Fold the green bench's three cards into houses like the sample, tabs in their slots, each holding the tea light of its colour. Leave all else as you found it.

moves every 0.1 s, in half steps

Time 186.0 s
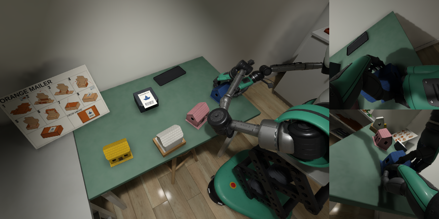C554 R610719432476597494407475474000t532578595i528609622m505541564r490538559l478537554e724661435 L589705438510599488563484424074t514500624i521411625m504411625r487410621l473408608e558667351

R495500509i497501500
R493498511 L502516496t502492501i500503500m501505500
R493498511
R493500509i496502499 Lt502491501
R493500509 Lt502490501m500505500
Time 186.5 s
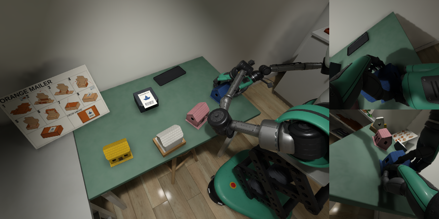C554 R609720433476597494407475473000t532578595i530608622m505540564r490538559l478537554e723661435 L589705438510599488563485424074t514499624i521411625m504410626r487409621l473408608e558667351

Ri495503499m501500500 Li500503500
Ri495503499 Lt503489501r500503501
Ri494503499
Ri494504499 Lt504488501r500504501
hold
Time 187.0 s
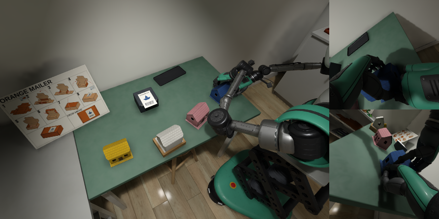C554 R609720433476597494407475474000t532578595i529609622m506540564r490538559l478537554e723661435 L589705438509599488563485424074t514498624i521410625m504409626r487408622l473408608e558667351

Ri494504498m500499500 Lt504488501i500505501m500507500r500505500
R500496504i494505498 L502514496498500498500t504492502i500501501m500503500r500501500l500496499
R510492497m499500500 L502506500493500493500t504495502i500497501m500499500r500497500l499494498
R527486491 L498500504487500490500t504497502i500496501m500499500r500496500
R551478498i496504498 L495496507487498490500t503498501i500496500m500499500r500496500
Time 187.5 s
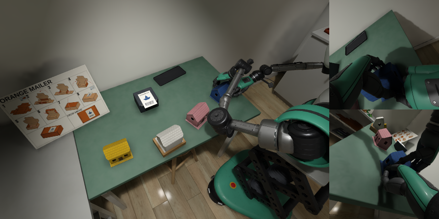C554 R611718433476597494407476474000t532578595i525612621m505540564r490538559l478537554e726660434 L589705438513598484562479424076t517498625i521406626m504407625r487406622l472404607e558666352

R571474511i501500500 L493490509493498493500t501499501m500499500
R577470532i504497501 L493480509498500498500t499500500m500498500
R567470549i505496501 L493468505504500502500t498504499m500498500
R537474559 L500452498513500512500t498505499m500498500e484482498
R510478564 L505446489520500517500t498505499
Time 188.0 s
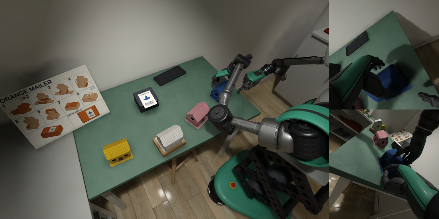C554 R627711441476597494406475475000t532578595i528610621m505540564r490538559l478537554e738651431 L587698439513598484563479425080t517500625i521404626m504405625r487403622l472403606e558663354

R495480558 L510446485524500519500m500499500
R494484548 L508456485520500517500
R497492526 L505474491511500509500
L502492496
L502500500500500500500
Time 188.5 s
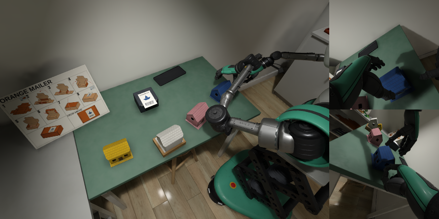C554 R626708451476597494406475475000t532578595i529610621m505540564r490538559l478537554e735652433 L589690437502600497564497423083t515502625i521404626m504404625r487403622l472403606e555662352

hold
hold
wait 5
Rt500492509i499500501m500499505r500499501
Rt497470525i496498502m500501526r500496513l501497506
Rt490433531i494497503m500530554r498512548l501499530
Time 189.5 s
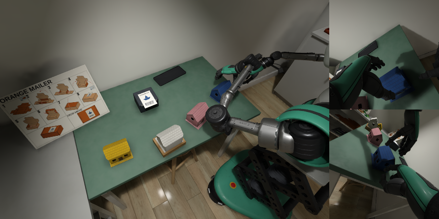C554 R626708451476597494406475475000t531561612i526609622m505538580r490534567l479535558e735652432 L589690438502600497564496423084t515502625i521404626m504404625r487403622l472403606e555662352

Rt487424520i494496502m499553553r497551561l498524551
Rt486443505m499562533r497567547l492563543
Rt490467496m499541509r499553516l493563519
Rm500520500r501523500l497543496
Rm500507499r500512497l500515493
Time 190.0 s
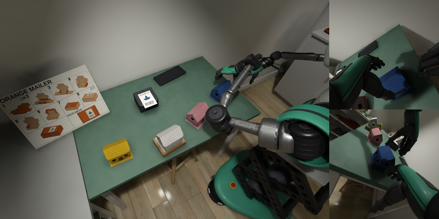C554 R626709451476597494406475475096t515489623i522606624m504604625r488600623l472598606e735652432 L589690438502600497564496423084t515502625i521404626m504404625r487403622l472403606e555662352

Rl500509495
hold
Rr500502500
hold
hold
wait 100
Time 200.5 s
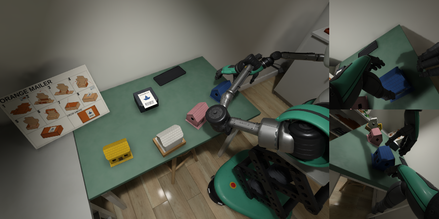C554 R626709451476597494406475475096t515488623i522606624m504606625r488607622l472604603e735652432 L589690438502600497564496423084t515502625i521404626m504404625r487403622l472403606e555662352

R514474504 L491486489
R527446507 L483472478
R537422513 L474460469
R541414511 L472458464
R543410513 L472458466
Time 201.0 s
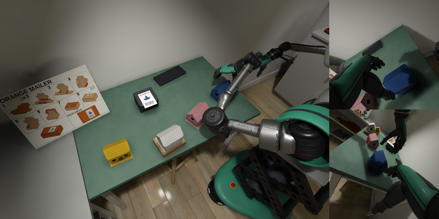C554 R634693454476597494406475475096t515488623i522606624m504606625r488607622l472604603e741645431 L584682431502600498564497423084t515502625i521404626m504404625r487403622l472403606e551660348

R541414513 L476460469
R537422513 L477462471e480480481
R533432512 L479466473
R527440509 L481470475
R523452507 L485474478
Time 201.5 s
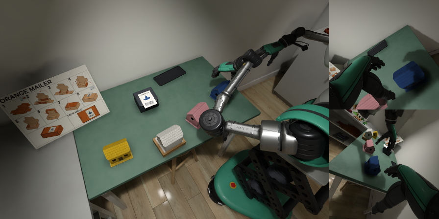C554 R642675457476597494406475475096t515488623i522606624m504606625r488607622l472604603e747636427 L578673424502600498564497423084t515502625i521404626m504404625r487403622l472403606e546656343

R514470504 L490484487
hold
L500500500
hold
hold
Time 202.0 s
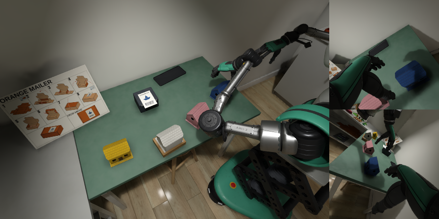C554 R643672457476597494406475475096t515488623i522606624m504606625r488607622l472604603e748635426 L577672423502600497564496423084t515502625i521404626m504404625r487403622l472403606e545656342

hold
hold
hold
hold
hold
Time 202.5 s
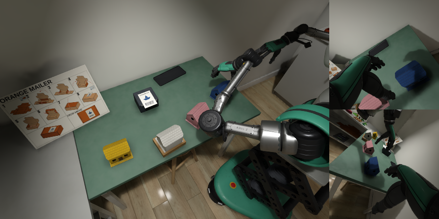C554 R643672457476597494406475475096t515488623i522606624m504606625r488607622l472604603e748635426 L577672423502600497564496423084t515502625i521404626m504404625r487403622l472403606e545655342

hold
hold
hold
hold
hold
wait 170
done
